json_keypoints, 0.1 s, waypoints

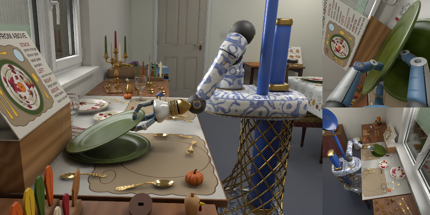R 520 397 142, 98 -1 -21, -21 1 -98, 61, tips 0 11 131, 41 32 147, -37 37 147. Base. Camera 410 1465 457, 0 -97 -25, -100 0 2
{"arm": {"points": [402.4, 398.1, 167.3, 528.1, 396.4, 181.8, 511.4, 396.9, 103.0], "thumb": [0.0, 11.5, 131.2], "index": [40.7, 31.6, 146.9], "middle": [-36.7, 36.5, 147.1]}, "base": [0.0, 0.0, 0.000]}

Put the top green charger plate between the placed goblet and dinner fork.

{"arm": {"points": [384.5, 398.8, 197.3, 508.3, 396.8, 208.4, 497.1, 397.3, 144.7], "thumb": [0.0, 25.8, 113.8], "index": [38.8, 12.5, 146.0], "middle": [-36.8, 16.6, 147.4]}, "base": [-0.6, 0.9, 0.000]}
